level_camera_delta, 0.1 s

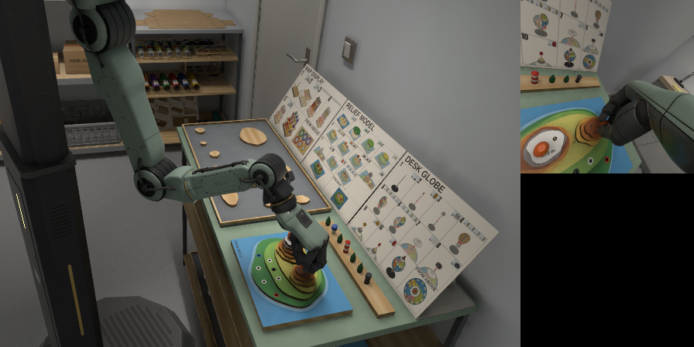R 179 792 845, 0 100 0, 84 0 -54, 6, tips 20 44 148, 31 68 149, 8 70 149, -14 51 68. Base. Camera 904, 5 54 84, 100 -8 0

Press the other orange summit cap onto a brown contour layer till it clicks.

R499505501500500500494t502519493i498490496m499490495r500500500 B500500500
